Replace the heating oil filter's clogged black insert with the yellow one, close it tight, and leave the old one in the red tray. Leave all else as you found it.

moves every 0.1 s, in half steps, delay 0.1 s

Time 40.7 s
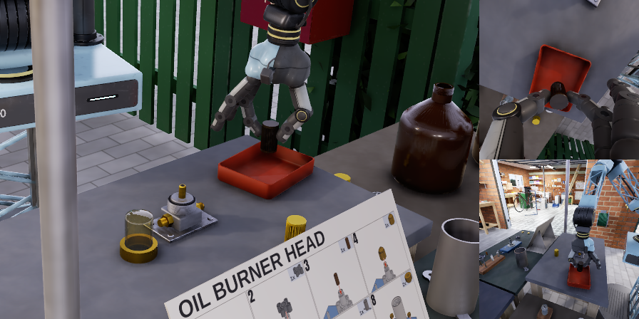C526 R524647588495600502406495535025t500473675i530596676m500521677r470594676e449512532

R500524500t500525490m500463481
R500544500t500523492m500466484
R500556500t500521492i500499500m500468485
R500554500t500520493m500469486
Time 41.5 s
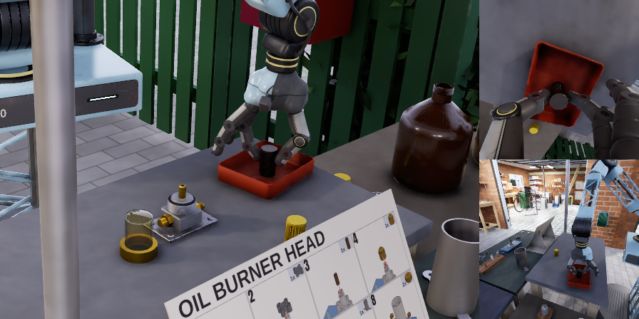C526 R524661588495600502406495535025t500473675i530594676m500522677r470594676e457518531

Rm500473489
hold
Rt500513496m500480492
Rt500505499m500493498
R499500499t500499500m500500501
Rm500501500
Rt500499500
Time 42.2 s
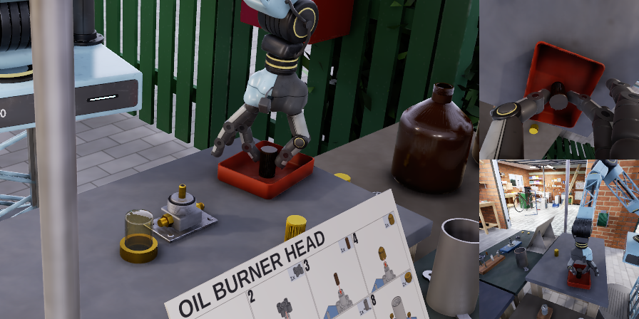C526 R524660588495600502406495535029t500471676i530594676m500523678r470594676e457518531

R500500500t500499500
Rt500497500m500502500
Rt500493500i500510495m500509500r500510495
R500496500t500489500i500520489m500513500r500517491
R500474500t500493500i500520489m500510500r500517491
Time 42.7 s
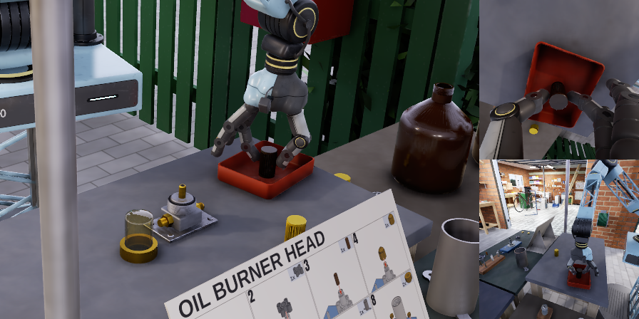C526 R524661588495600502406495535038t500467676i530598674m500528678r470599675e457518531

R500448497t500497500i500519487m500505500r500516489
R501424484500504500500i500513490r500514489e450468499
R502414467500510500500t500501500r500512491e439468496
R509434436500516500500i500505496
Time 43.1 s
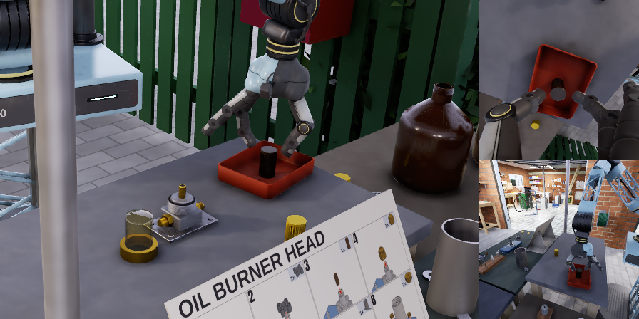C526 R524649586496600502407495537050t500462676i530621660m500535678r470618662e448512531

R513466404500522500500i500503498r500504497
R518490387501526501500
R516498383500526500500
R515500384500526500500
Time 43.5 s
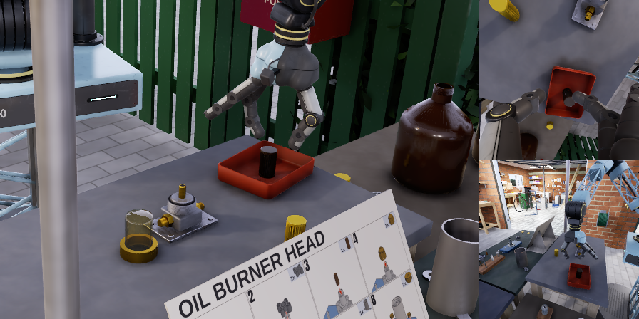C526 R527642567496600503414495551050t500462676i530624658m500535678r470625657e439512526

R516500386500524500500
R516500386499524501500i500502498
R515502387497524500500
R514510394499524499500e490522469
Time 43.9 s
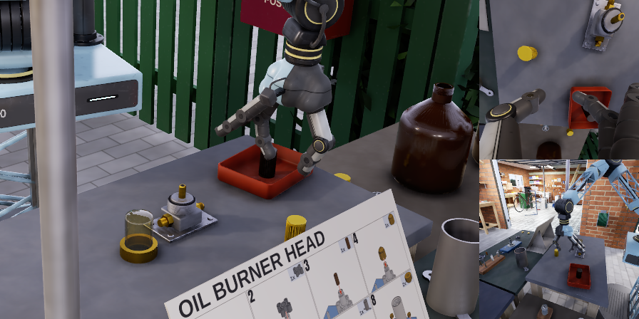C526 R531642541496600504426494567050t500462676i530623659m500535678r470625657e435515519

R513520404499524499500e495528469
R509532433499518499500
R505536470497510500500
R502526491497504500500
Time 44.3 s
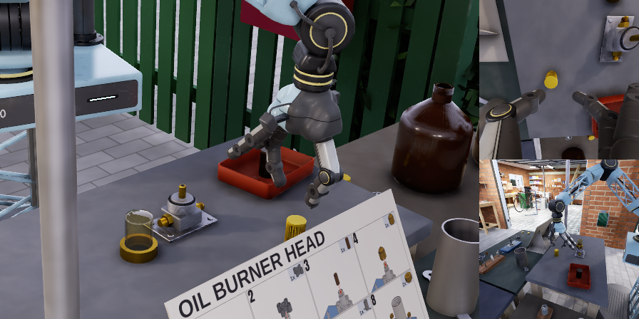C526 R532647526497600505434494575050t500462676i530623659m500535678r470624657e435521514

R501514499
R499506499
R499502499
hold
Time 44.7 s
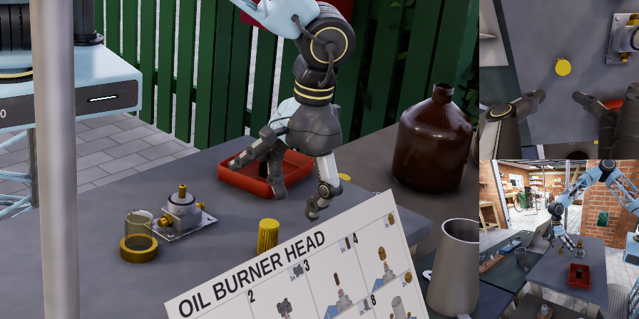C526 R533650526496600504435495576050t500462676i530623659m500535678r470624657e436521514

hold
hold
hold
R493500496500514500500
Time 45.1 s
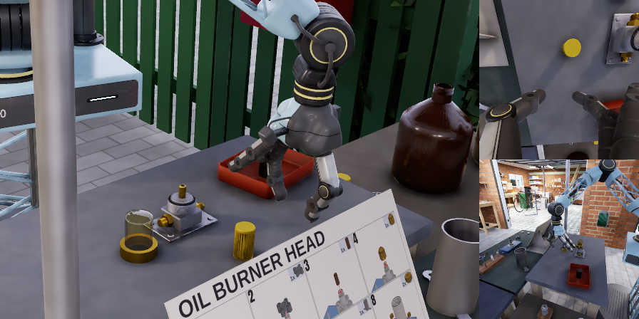C526 R533650526497600504435495576050t500462676i530623659m500535678r470624657e436521514

R485500492501526499500
R482498490501534499500
R481498491500534500500
R483500493500532500500
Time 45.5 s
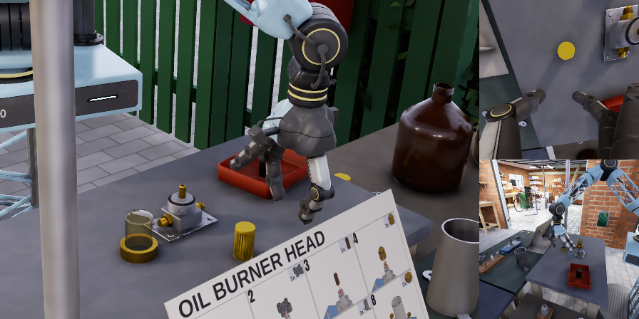C526 R530650524498600504450495587050t500462676i530623659m500535678r470624657e434518516

R483500493500532500500
R482500490500532500500
R481500488500532500500
R477500487500528500500
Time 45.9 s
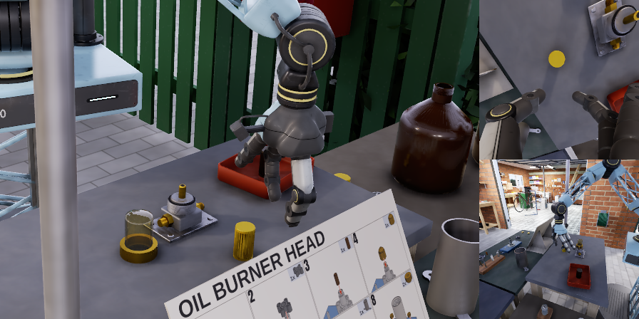C526 R527650522499600505472495596050t500462676i530623659m500535678r470624657e432514519

R472498483500520500500
R471498485500510500500
R472500486501504501500
R481500491
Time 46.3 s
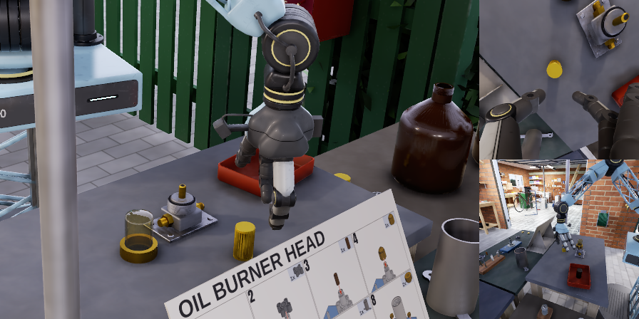C526 R521650519500600505484495599050t500462676i530623659m500535678r470624657e428512520

R490500494
hold
hold
hold
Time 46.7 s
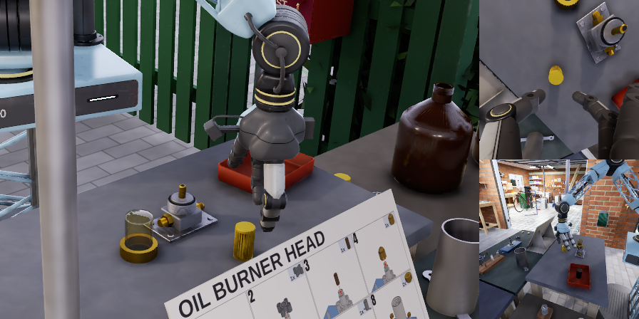C526 R519650518499600505484495599050t500462676i530623659m500535678r470624657e427512520

R484500494
R467502489
R461506487
R467516489
R481532494
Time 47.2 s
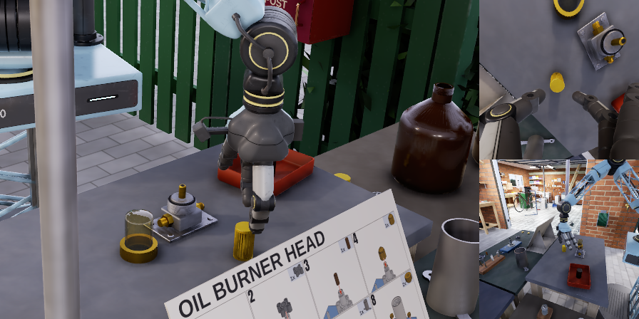C526 R513651516499600505484495599050t500462676i530623659m500535678r470624657e422511520

R491544498t500501500i500502498m500498500
R500546500t500505500m500495500
R500538500t500508500m500492500e514520481
R499522501t500511500m500489500
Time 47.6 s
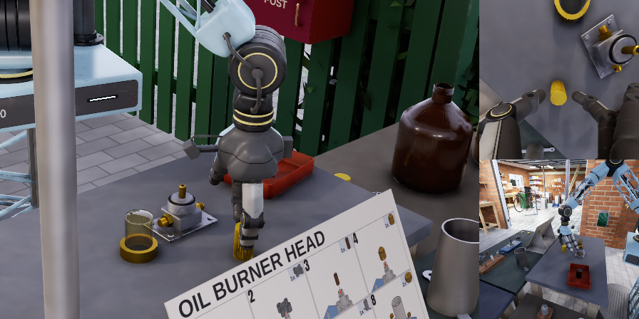C526 R511659516499600505484495599045t500464676i530622659m500533678r470624657e425515516

R500508500t500512500m500489500
Rt500504499i500502498m500494498
Rt500513496i500499500m500481493r500497503
Rt500522490i500497503m500465483r500494505
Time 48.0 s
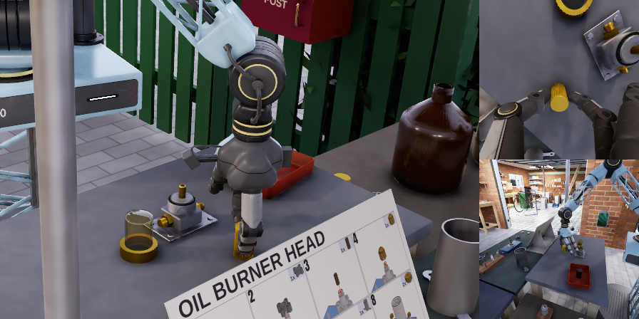C526 R512661516499600505484495599028t500473676i530621660m500524678r470624657e426515516

Rt500530486i500494505m500457477r500491507
Rt500529487i500494505r500492506
Ri500493505m500458478r500492506
R500496500i500494505r500492505
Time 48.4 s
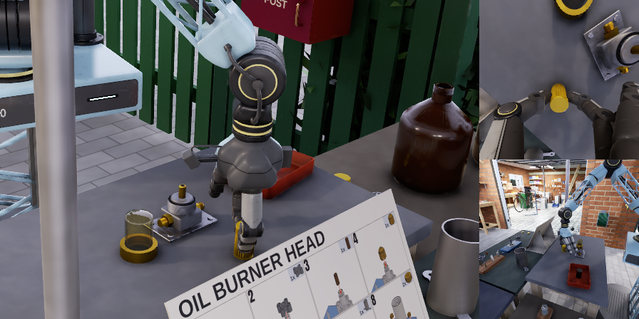C526 R511661516499600505484495599024t500475675i530614666m500522677r470616664e426515516

R500480500500494500500i500495503r500492505
R500462500500488500500i500496503r500492505
R500448500499478499500i500498501r500492505
R497444500500470500500r500492505
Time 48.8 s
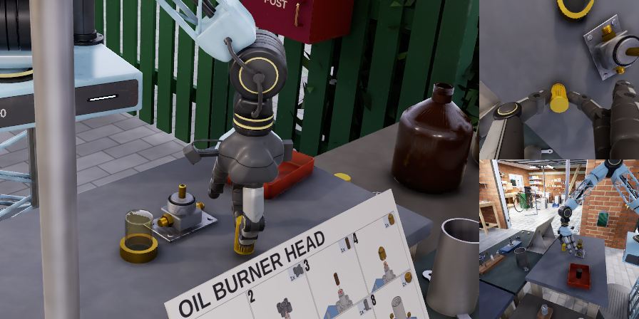C526 R511656516499600505479495598024t500475675i530606672m500522677r470606670e422513517

R499442501500464500500r500492504
R497442503500464500500
R491444508500464500500
R482448514500464500500i500504497r500496501
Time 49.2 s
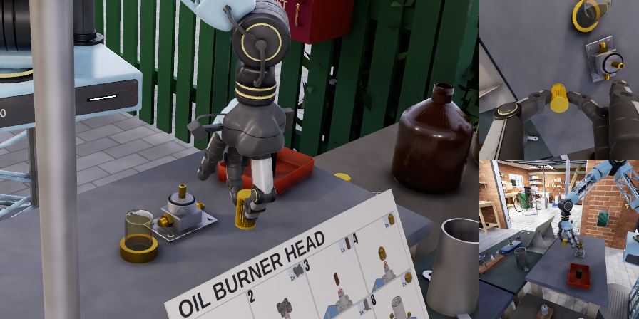C526 R511644516498600504455495589024t500475675i530604673m500522677r470597675e416509519

R473458521500464500500
R466470529499464501500
R459484534499464501500
R457494536501464501500
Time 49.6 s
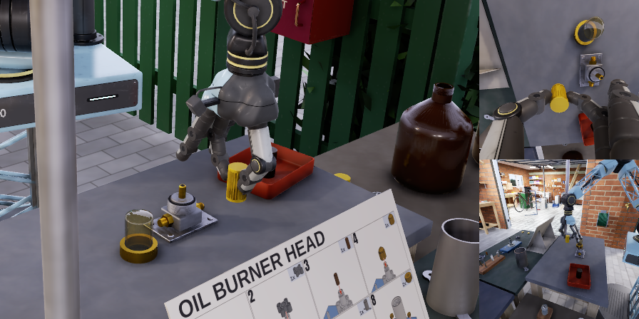C526 R505636521497600503433496574024t500475675i530602674m500522677r470594676e408505523

R454498537501464501500
R454500537501464501500
R455500538500464500500e462498504
R455502538500464500500e462500501
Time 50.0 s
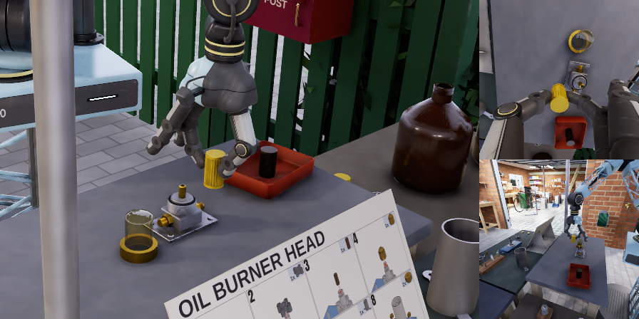C526 R496636529496600502416495555024t500475675i530602674m500522677r470594676e400503525

R454504537501464501500e465498501
R458510535501466501500
R469520526501476501500
R481526515501486501500
